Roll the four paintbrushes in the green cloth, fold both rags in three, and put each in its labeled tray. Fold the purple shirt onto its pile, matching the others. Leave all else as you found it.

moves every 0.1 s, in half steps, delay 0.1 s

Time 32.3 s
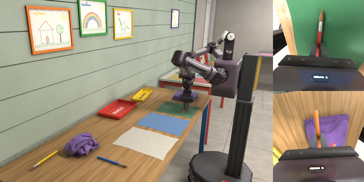C518 R615653761500600500587500450012e682564787 L601676671500600500414500550012e572562619

L502498500500500500510
hold
hold
hold
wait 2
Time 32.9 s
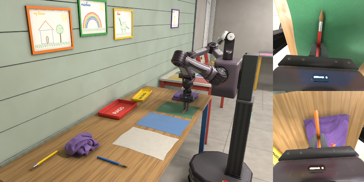C518 R615653761500600500587500450012e682564787 L601676671500600500414500550020e572561620

hold
hold
R495500484 L502478498
R489500466 L500456496
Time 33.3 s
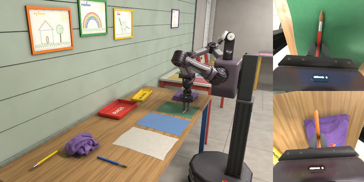C518 R615653761500600500587500450012e682564787 L601676671500600500414500550022e572561620

R486500450 L489440486
R486502442 L477436473500498500500
R488504438 L462450459500496500500
R490504436 L452468446500494500500e523514405
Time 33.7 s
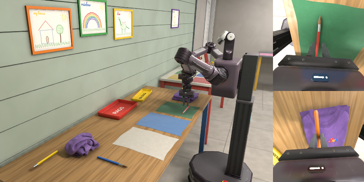C518 R612654751500600500586500450012e675563784 L599664668500600500413500550022e577555608

R492504436 L446478442500494500500e523528407
R494504438 L444480440500494500500e527532415
R494504438 L446480440498494500500e529534423
R494504438 L446480442498496502500e532526435
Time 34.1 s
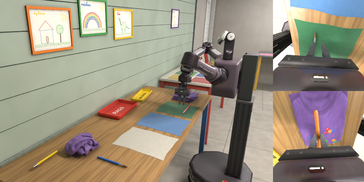C518 R610655738500600500587500450012e666563780 L587659656500600501411500546022e583560587

R494504438 L446480442498496502500e534516447
R494504440 L446480442498494502500e536502457
R494504440 L446480442498494500500e537494465
R494504440 L446478442498494500500e533492475
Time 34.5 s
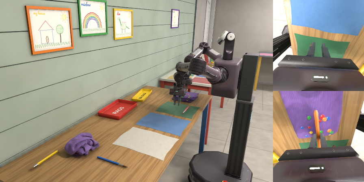C518 R608656724500600500587500450012e657563774 L575654643500600500410500543022e591566573

R494504440 L446478442498494502500e533480483
R496504440 L448480442498494502500e534466493
R496504444 L452480446e532454503
R496504452 L456482452500496500500e528448513
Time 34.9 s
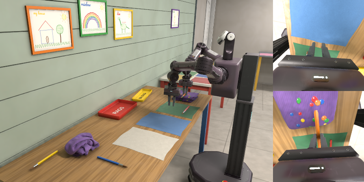C518 R606657710500600500587500450012e648563767 L563650630500600500408500539022e600562568

R499502462 L465484461500496502500e521454517
R499500472 L475488473e510474512
R499500484 L489494486
L498496496500498500500
